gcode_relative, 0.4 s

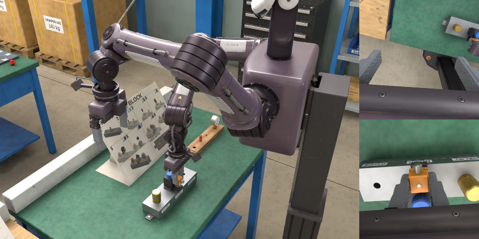R 355 77 109, 0 0 -100, 15 99 0, 26. L 428 343 469, 0 0 -100, 0 -100 0, 110. Base. Camera -108 1040 1064, 36 -76 -54, -91 -41 -2

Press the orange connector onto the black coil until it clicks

T1 G91 G1 X0.5 Y0.2 Z-8.8 A0.0 B0.0 C0.0 S17.2
